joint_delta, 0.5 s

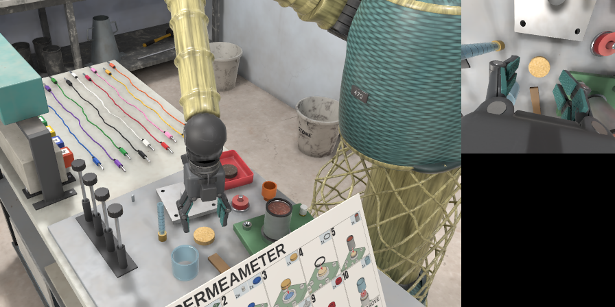R joints 117 11 50 101 -66 -55 -4, 693 73 83, 1 -1 -100, -97 23 -1, 75. Torso joints 619. Base. Camera 1047 772 840, -41 -69 -59, -87 49 4

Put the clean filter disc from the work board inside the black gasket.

R491494488500490516505487 B500500500
